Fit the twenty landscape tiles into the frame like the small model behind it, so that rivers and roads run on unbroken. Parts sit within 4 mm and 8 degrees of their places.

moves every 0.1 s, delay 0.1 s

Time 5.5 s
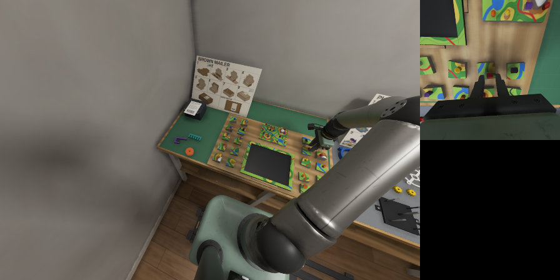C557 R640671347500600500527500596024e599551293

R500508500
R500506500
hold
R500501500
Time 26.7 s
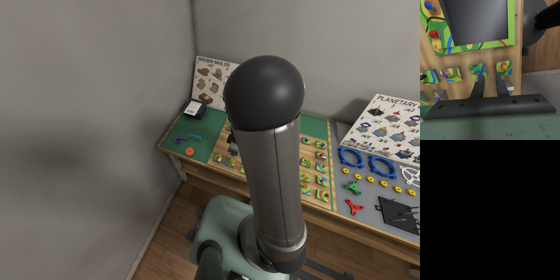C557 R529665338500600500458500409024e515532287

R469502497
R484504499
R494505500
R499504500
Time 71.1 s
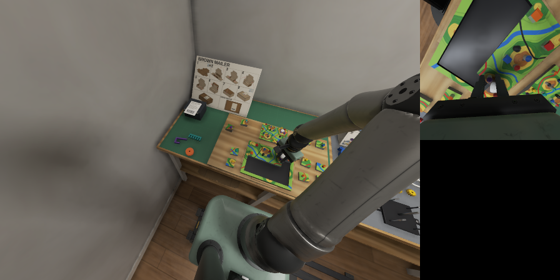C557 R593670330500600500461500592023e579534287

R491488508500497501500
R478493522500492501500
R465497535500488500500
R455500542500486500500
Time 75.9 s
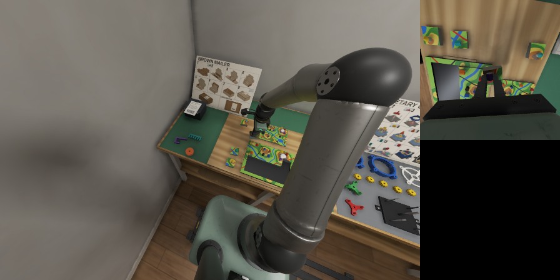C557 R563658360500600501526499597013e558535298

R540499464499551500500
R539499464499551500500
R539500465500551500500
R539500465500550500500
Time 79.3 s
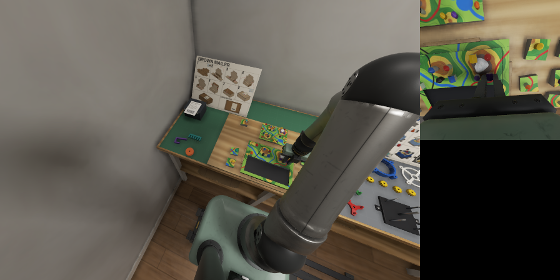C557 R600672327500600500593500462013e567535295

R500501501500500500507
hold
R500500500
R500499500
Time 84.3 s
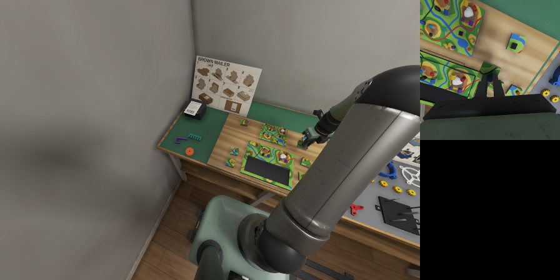C557 R622659344500600501600500508012e578540297

R436500484500498501500
R436500485
R437500485499499500500
R437499484499498500500
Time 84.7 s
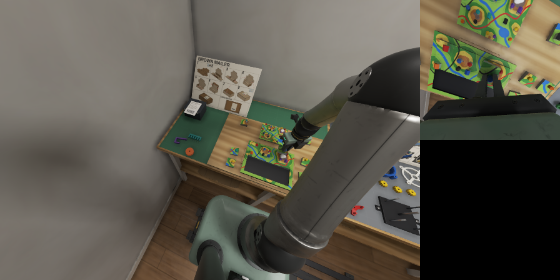C557 R594659337500600500599500511012e564531290

R437499484
R440500485500499501500
R446502487500499501500
R460507490
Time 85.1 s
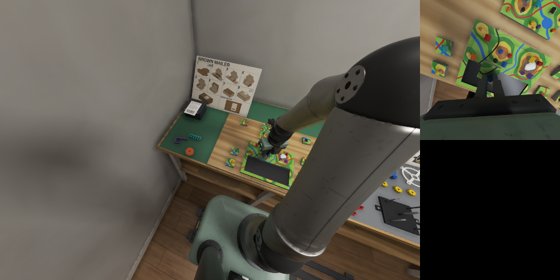C557 R567659331500600500599500513012e552526283

R477516495500499500500
R490519498
R497514499
R500507500
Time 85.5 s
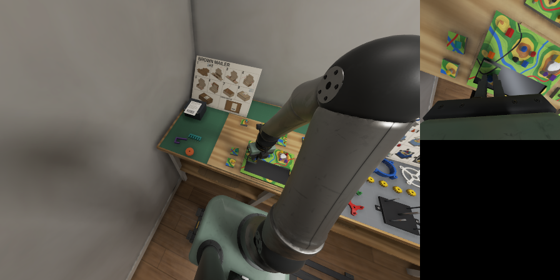C557 R558665328500600500599500514012e548527286

hold
R500501500
hold
hold
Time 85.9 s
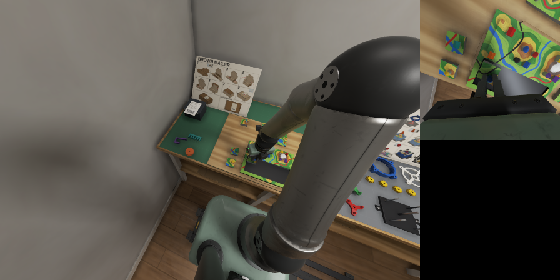C557 R558667329500600500599500514012e548528288

hold
R501502500
R501504500500499500500
R501507500
R500510499
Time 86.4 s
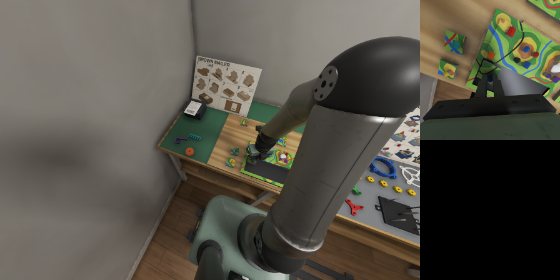C557 R558668328500600500599500515012e548528289

R499510501
R499508503
R499506503
R499504502
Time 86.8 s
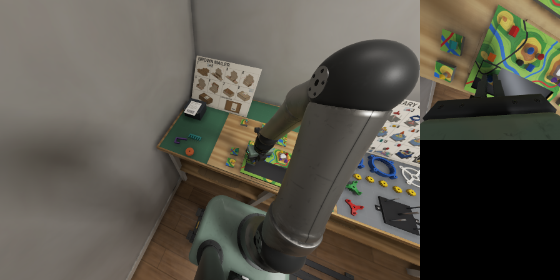C557 R558672329500600500599500515012e549530293

hold
hold
hold
R500500500500500500510
hold
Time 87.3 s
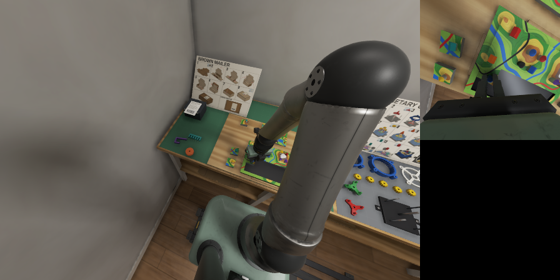C557 R557673329500600500599500515012e549531294

hold
hold
R500496500
R500488501
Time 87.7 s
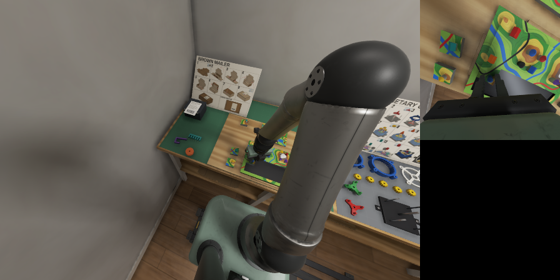C557 R557673329500600500599500515022e549531294

R500484509500502500500
R501486523500505500500
R501491539500508500500
R501496554500511500500
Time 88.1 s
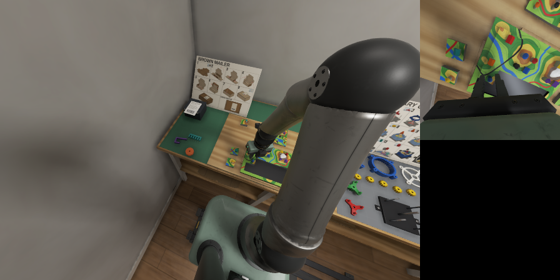C557 R558667334500600500599500511022e548529291

R501499563500513500500
R501500565500514500500e490525534
R501500565500514500500
R501500565501513500500
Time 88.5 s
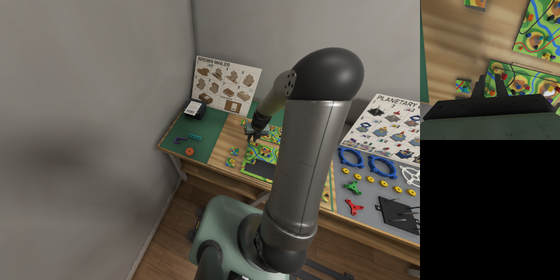C557 R558666360500600499600500493022e545538304

R501500563501513500500
R500500561501513500500
R500500552501511500500
R501500535501507500500
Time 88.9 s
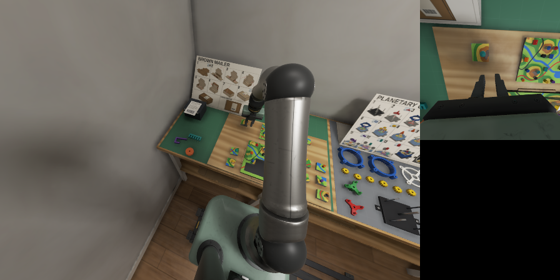C557 R558666388500600499596500473022e542552318

R501500520501504500500
hold
hold
R500500500
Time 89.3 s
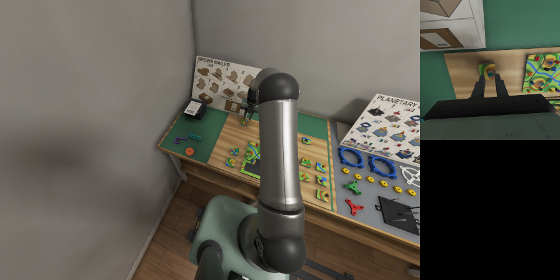C557 R559666398500600500594500466022e542559323

hold
R500501500
hold
hold
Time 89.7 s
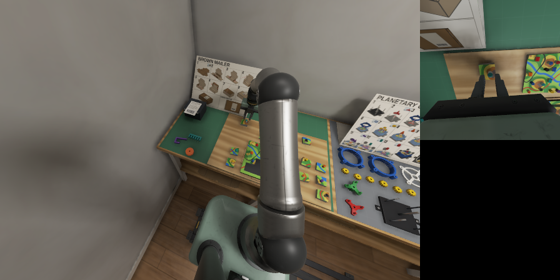C557 R559666398500600500594500466022e542559323

R500504500
R500508499
R500511499
R500512500500499500500
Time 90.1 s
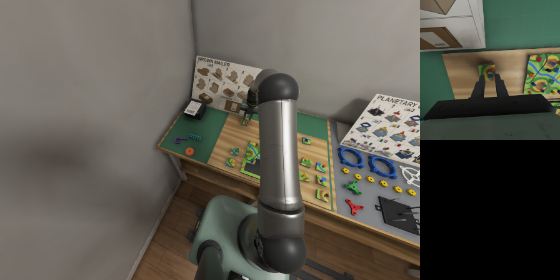C557 R559669398500600500594500466022e543560324

R500511500
R500508500
hold
hold
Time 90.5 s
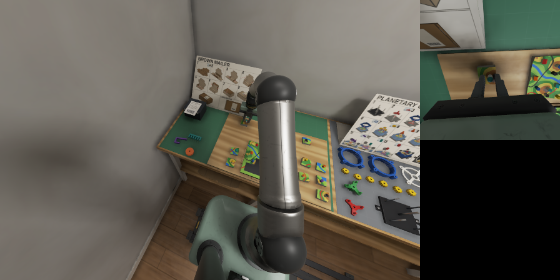C557 R559673398500600500594500467022e543562325

hold
R501500500500500500478
hold
R500500500
hold
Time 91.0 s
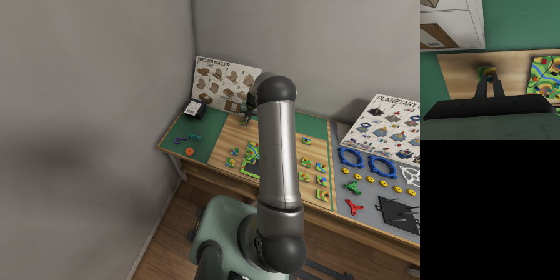C557 R559673398500600500594500467012e543562325

R500499500
R500491500
R500482497500502500500
R501474484500510500500
R503471469500519500500
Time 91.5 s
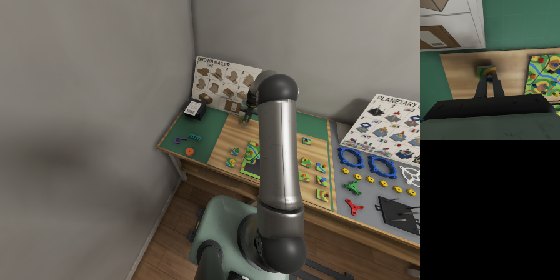C557 R559669398500600500594500465011e543560324

R505477453500529500500
R507488441499537500500
R507495436499541500500
R507498435499541500500e488473468
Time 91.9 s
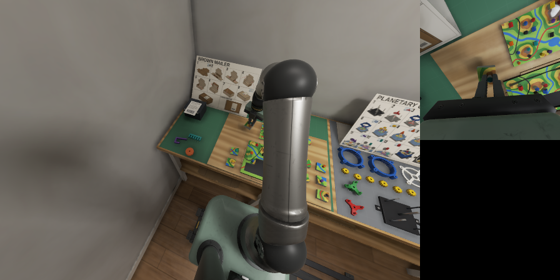C557 R561660378500600500572500430011e539544311

R507500435499540500500e490476469
R507500435500540500500e494478468
R508500436500540500500
R507501438499539500500
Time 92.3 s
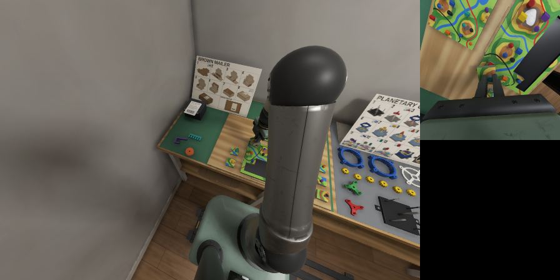C557 R564659350500600501517501402011e535533296

R505507448499533500500
R504513461499525500500
R503513478499515500500
R502509491500506500500
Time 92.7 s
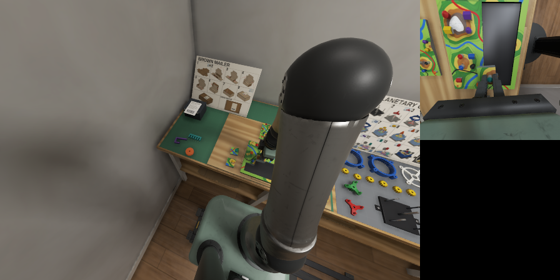C557 R566662327500600500468500405011e536528287

R500505498
hold
R500501500
hold
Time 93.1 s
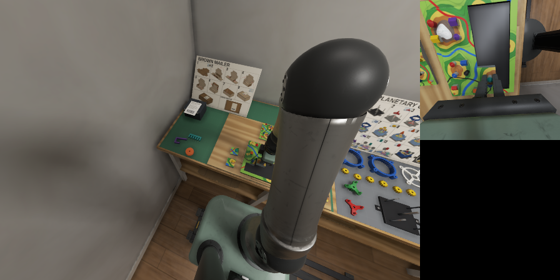C557 R566665324500600500462500407011e536528289

hold
hold
R499502501
R499505501
R500510501
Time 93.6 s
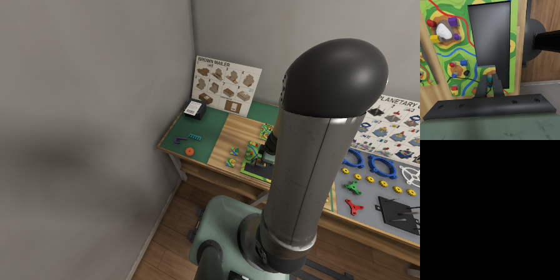C557 R566665324500600500463500407011e536529289

R500512500
R499511502
R498509503
R499506503
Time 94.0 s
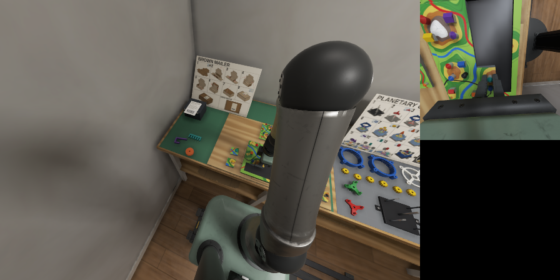C557 R566670325500600500463500407011e537531294

R499504502
hold
hold
hold
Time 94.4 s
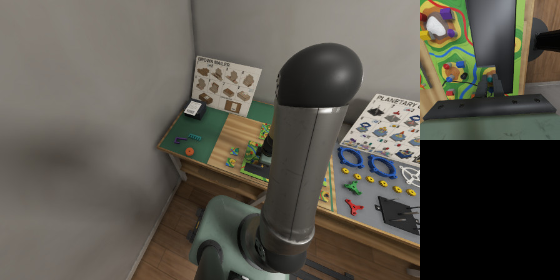C557 R566672326500600500463500407011e538532296

R500500501500500500513
hold
hold
hold
R500496500
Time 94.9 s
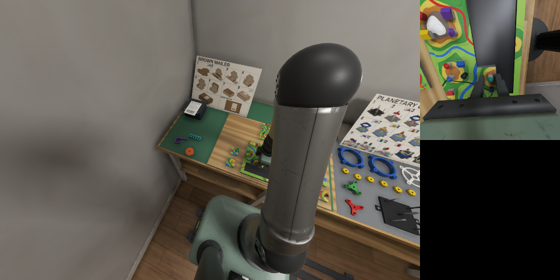C557 R566672326500600500463500407024e537533296

R500489500
R496486502
R489488507500499500500
R477493516500498500500
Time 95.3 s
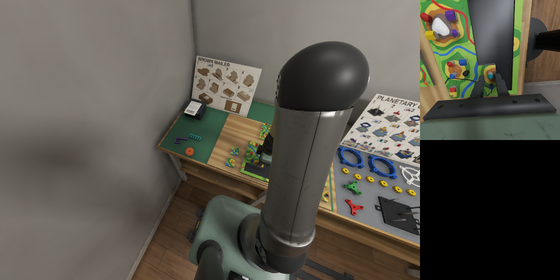C557 R565668326500600500463500407024e536531292

R463497526500496500500
R454499532500495500500
R452500533500495500500
R460502528500496500500
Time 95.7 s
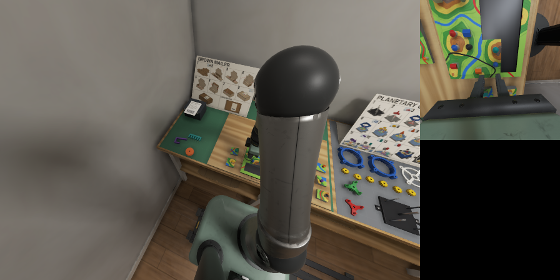C557 R551666336500600500468500405024e526532292

R472507519500497501500
R484509511500498501500
R494508505
R499506501
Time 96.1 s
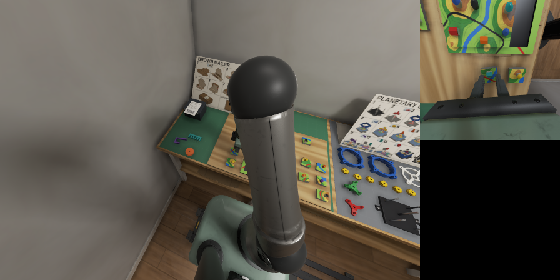C557 R537668345500600499472499404024e519537296

hold
R500501500
hold
hold
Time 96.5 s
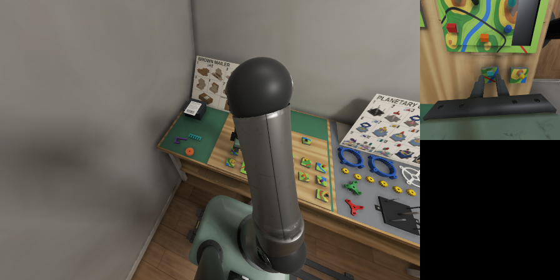C557 R537670346500600500473500404024e519537297

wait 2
R501503499
R501507499
R501509499
R501509500
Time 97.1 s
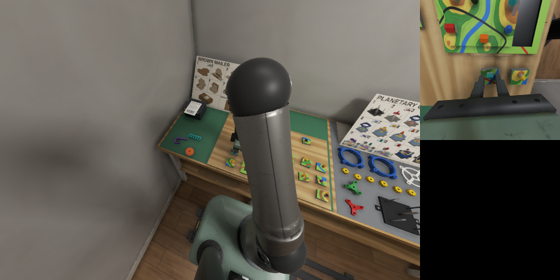C557 R537672346500600500472499404024e519538298

R500508500
R500506500
hold
hold
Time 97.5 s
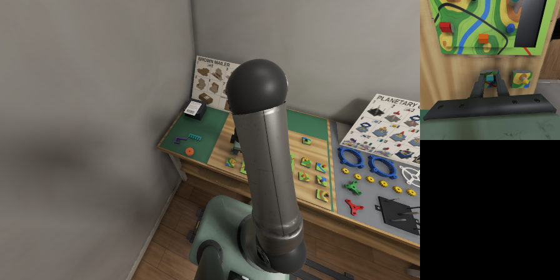C557 R538675345500600500473500404024e519540301

hold
R500500500500499500475
hold
hold
hold
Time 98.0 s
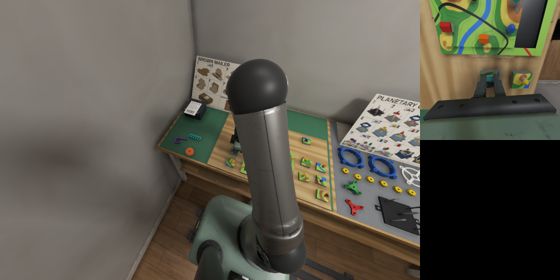C557 R538675345500600500473500404015e519540301

R501495499500497500500
R504487497500490500500
R510478494500477500500
R517470491500463500500
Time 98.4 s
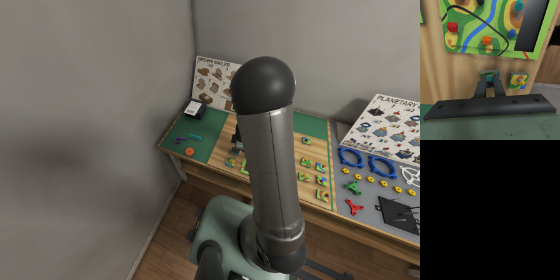C557 R539671345500600500485500401015e521538299

R521472488500454500500
R521481487500451500500e525484481
R521490487500451500500e522490487
R522496488500450500500e523493492
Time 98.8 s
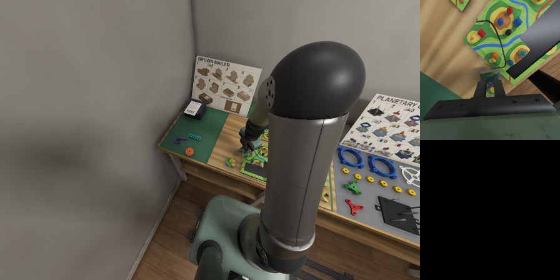C557 R548661339500600500552500414015e532529289

R522499487500450499500e524495494
R522500488500450499500e523495494
R521500487499450500500
R521500487499450500500
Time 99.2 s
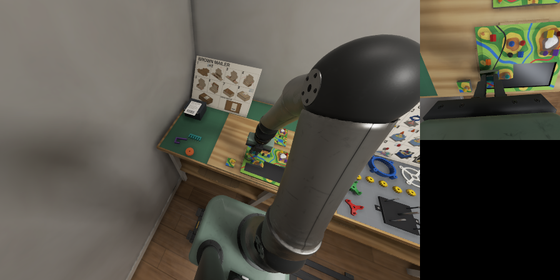C557 R557660334500600500597500474015e542527286

R522500487500449500500
R522499487500449500500
R521500488500450500500
R521501488500451500500
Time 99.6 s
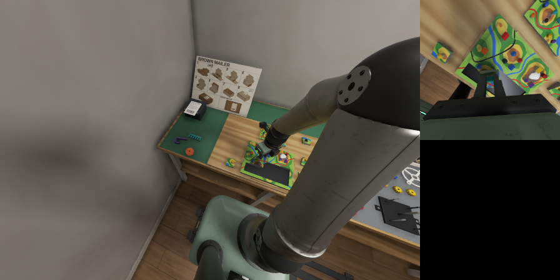C557 R567660328500600500587500549015e552525282

R519506489500456500500
R516515491500464500500
R510518494500475500500
R505513497500488500500
